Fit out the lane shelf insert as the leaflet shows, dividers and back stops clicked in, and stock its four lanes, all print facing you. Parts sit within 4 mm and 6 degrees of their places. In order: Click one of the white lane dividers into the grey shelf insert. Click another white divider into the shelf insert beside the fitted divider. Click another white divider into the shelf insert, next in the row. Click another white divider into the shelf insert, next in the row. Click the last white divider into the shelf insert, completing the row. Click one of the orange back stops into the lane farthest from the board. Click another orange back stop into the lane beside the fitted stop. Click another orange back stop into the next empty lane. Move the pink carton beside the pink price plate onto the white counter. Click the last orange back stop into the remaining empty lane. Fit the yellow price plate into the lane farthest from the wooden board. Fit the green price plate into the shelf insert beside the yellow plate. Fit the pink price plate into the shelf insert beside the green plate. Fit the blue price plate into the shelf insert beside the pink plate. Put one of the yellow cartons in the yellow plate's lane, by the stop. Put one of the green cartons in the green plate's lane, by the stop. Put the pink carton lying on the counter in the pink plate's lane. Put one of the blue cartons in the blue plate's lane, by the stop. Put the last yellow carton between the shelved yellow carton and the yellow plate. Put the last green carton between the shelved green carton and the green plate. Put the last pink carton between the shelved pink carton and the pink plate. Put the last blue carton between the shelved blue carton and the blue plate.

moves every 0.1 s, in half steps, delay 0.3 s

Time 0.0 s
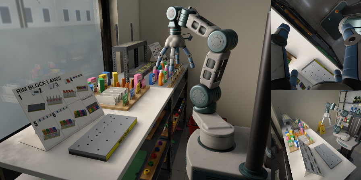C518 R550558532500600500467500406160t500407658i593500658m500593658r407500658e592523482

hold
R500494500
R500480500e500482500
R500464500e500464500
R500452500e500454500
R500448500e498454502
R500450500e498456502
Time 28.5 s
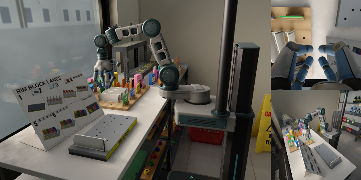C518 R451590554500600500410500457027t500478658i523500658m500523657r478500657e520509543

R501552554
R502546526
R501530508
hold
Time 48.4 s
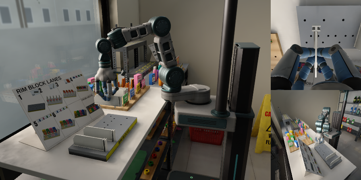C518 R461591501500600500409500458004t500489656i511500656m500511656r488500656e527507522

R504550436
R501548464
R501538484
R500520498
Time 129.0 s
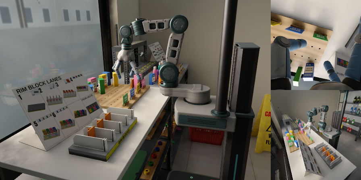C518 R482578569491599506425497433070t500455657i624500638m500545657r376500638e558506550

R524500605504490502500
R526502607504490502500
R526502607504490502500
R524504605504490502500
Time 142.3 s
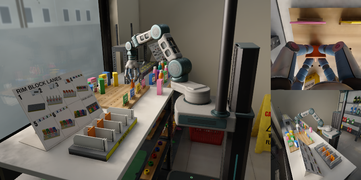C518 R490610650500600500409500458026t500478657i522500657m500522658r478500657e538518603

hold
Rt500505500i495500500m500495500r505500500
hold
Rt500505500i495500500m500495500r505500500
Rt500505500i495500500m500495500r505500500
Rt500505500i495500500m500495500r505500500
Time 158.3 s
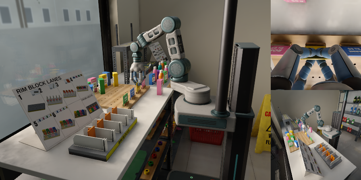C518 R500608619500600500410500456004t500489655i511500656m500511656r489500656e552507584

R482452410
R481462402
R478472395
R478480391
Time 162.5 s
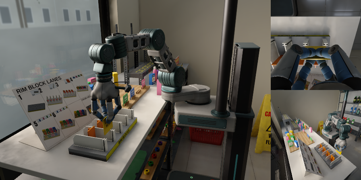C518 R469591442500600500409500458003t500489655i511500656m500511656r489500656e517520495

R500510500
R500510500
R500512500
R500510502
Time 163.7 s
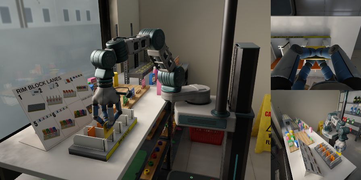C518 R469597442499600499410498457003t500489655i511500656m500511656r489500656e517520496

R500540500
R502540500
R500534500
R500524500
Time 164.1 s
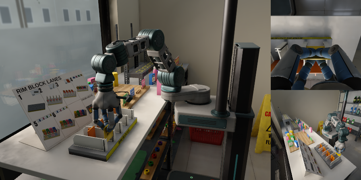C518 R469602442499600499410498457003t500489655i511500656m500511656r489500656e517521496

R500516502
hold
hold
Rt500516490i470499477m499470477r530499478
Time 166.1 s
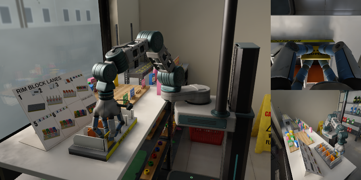C518 R469609442499600499410498457027t500477657i523500657m500523658r477500658e515522495

R502438538
R506444567
R508456591
R511466601e522470584
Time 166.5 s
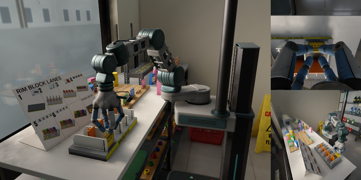C518 R469599443498600498410498457027t500477657i523500657m500523658r477500658e517520497

R510476607
R510480611
R510482609502500498500
R510484607
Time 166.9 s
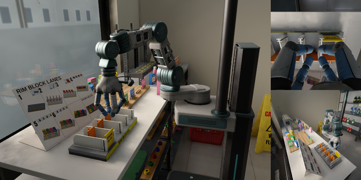C518 R471589460498600498410498457027t500477657i523500657m500523658r477500658e522512512

R510486609
R510490609
R510492609
R510496609
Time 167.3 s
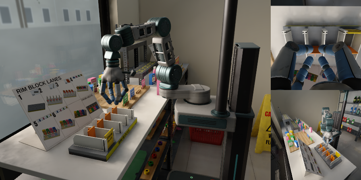C518 R473586484498600499410498457027t500477657i523500657m500523658r477500658e529508529

R512500610502500498500
R512504610
R510506609
R508508609
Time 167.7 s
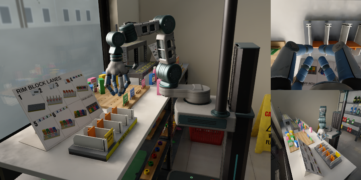C518 R475584507498600499410498457027t500477657i523500657m500523658r477500658e537506544

R510512609
R510516609502502498500
R510522607
R509530601
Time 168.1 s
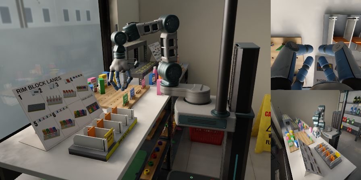C518 R477585531499600499410499457027t500477657i523500657m500523658r477500658e544505554

R508542583
R506550561
R503548534
R501538514
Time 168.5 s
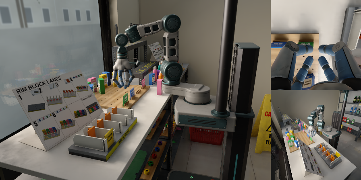C518 R479590553500600500409500458027t500477657i523500657m500523658r477500658e548505561

R502520502
R500506500500500500500
hold
hold
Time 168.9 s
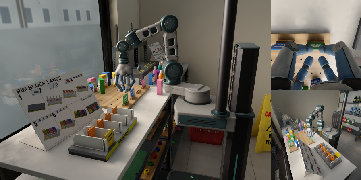C518 R480600562500600500409500458026t500477657i523500657m500523658r477500658e546505564

hold
R500510498
R500522500
R500534500
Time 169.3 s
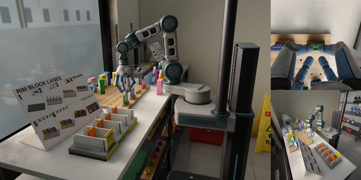C518 R480601562500600500409500458026t500477657i523500657m500523658r477500658e545505564

R502538500
R500534500
R500526500
R500514500
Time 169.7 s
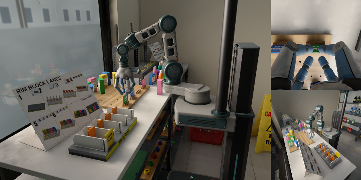C518 R480605562500600500409500458026t500477657i523500657m500523658r477500658e543506564

hold
hold
hold
Rt500504500i495500500m500495500r505500500
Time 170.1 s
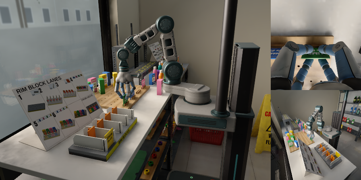C518 R479611562500600500409500458026t500477657i523500657m500523658r477500658e540506564

hold
Rt500504500i495500500m500495500r505500500
Rt500504500i495500500m500495500r505500500
Rt500504500i495500500m500495500r505500500
Rt500504500i495500500m500495500r505500500
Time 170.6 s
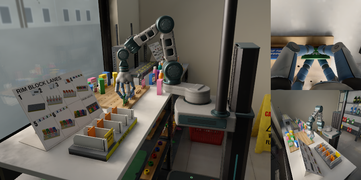C518 R480611562500600500409500458020t500480657i519500658m500519658r480500658e540506564

Rt500504501i495500500m500494500r506500500
Rt500504500i500500499m500500499r500500499
Rt500505497i490500495m500490495r510500495
Rt500515490i474500483m500474483r526500483
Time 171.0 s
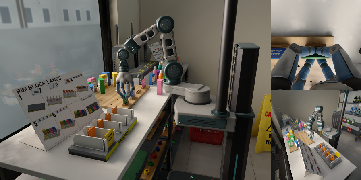C518 R480610562500600500409500458011t500485657i515500658m500515658r485500658e540506564

Rt500523483i462500471m500462471r538500471
Rt500525482i460500468m500460467r540500467
Ri461500468m500461468r539500468
R502498500
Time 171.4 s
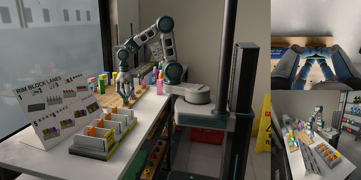C518 R480611562500600500409500458006t500488657i512500657m500512657r488500657e540506564

R502484500
R500466498t500523484
R499448488
R499438472
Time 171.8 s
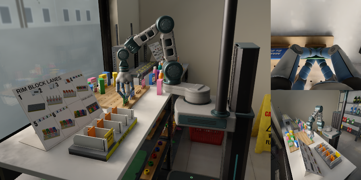C518 R479611562500600500409500458003t500489655i511500657m500511657r489500657e540506564

R495436443
R494440419
R493450401
R494458395
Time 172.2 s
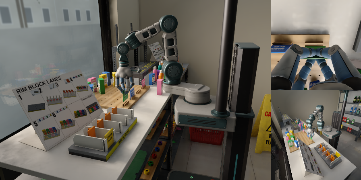C518 R480601559500600500409499458003t500489655i511500657m500511657r489500657e545505563

R494464391
R494468391
R494470391
R494472391
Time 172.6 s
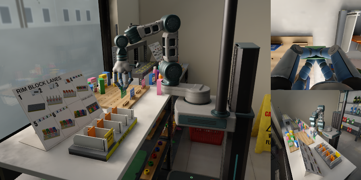C518 R478589540500600500409500458003t500489655i511500656m500511657r489500657e546505557

R494474389
R494478389
R496482389
R496488389
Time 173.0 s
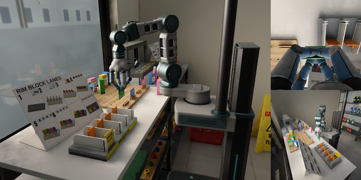C518 R477583517500600500409500458003t500489655i511500656m500511657r489500657e541505548

R497496387
R497502387
R497512387
R498522393e466520431
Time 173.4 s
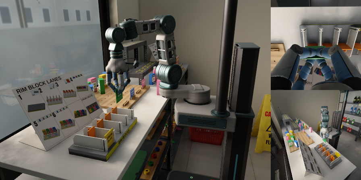C518 R476579493500600500409500458003t500489655i511500656m500511657r489500657e534506535

R498534411
R498544436
R499546464
R499538486
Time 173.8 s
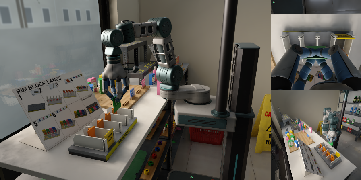C518 R476581469500600500409501458003t500489655i511500656m500511657r489500657e527509519

R500522500
hold
hold
hold
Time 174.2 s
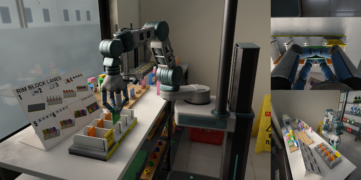C518 R476589459500600500409500458003t500489655i511500656m500511657r489500657e524512512

hold
R498504500
R498508500500500502500
R498510500
R500508500
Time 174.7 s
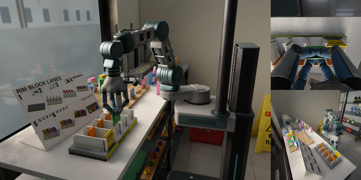C518 R476591460500600500409500458003t500489655i511500656m500511657r489500657e524512512

R502510500
R502510500
R500508500
R500508500
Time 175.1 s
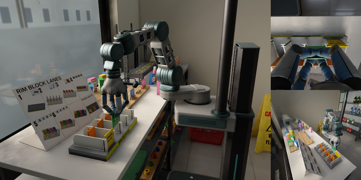C518 R475593460499600500409499458003t500489655i511500656m500511657r489500657e524512512

R500510500
R500508500
hold
hold
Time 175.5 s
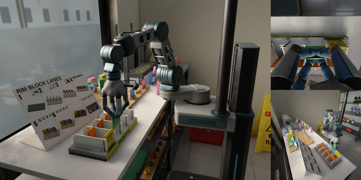C518 R475595460499600500409499458003t500489655i511500656m500511657r489500657e523512511

hold
R500510500
R500522500
R500534500
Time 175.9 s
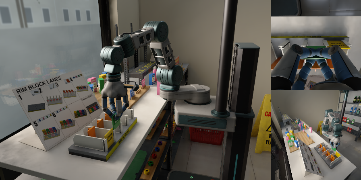C518 R475596460499600500409499458003t500489655i511500656m500511657r489500657e523513511

R502540500
R500540500
R500534500
R500524500
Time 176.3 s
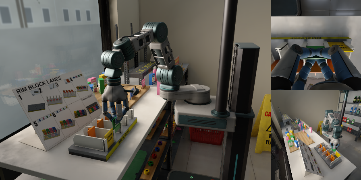C518 R475601459499600500409499458003t500489655i511500656m500511657r489500657e522513511

R500514500
R500506500t500522485i462501469m500461468r538501469
R500502500i462501469r538501469
Ri462501469r538501469
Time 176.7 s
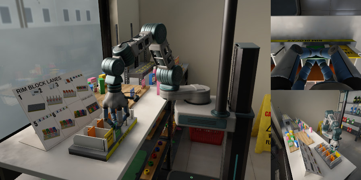C518 R475608460499600500409499458003t500489655i511500656m500511657r489500657e521515509

Ri462501469r538501469
Ri462501468m500461467r538501468
Rt500512493i479501486m500478486r521501486
Rt500500501i500500501m500500501r500500501
Rt500498500i502500500m500502500r498500500
Rt500496499i504500499m500504499r496500499
Rt500492499i509500499m500509499r491500499
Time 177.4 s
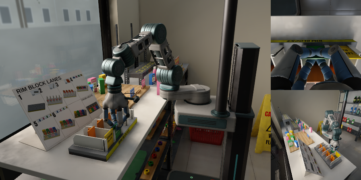C518 R475608460499600500409499458004t500489656i511500657m500511657r488500657e521515509

Rt500490501i510500500m500510500r490500500
Rt500493502
Rt500498502i503500501m500503501r497500501
hold
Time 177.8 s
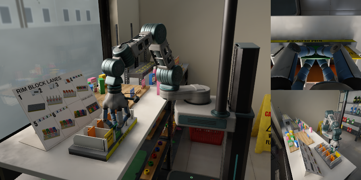C518 R475608459499600500409499458014t500484655i516500656m500516657r484500657e521515509

Rm500499500r501500500
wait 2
R500490500
R500476500
R500458504
R501444508
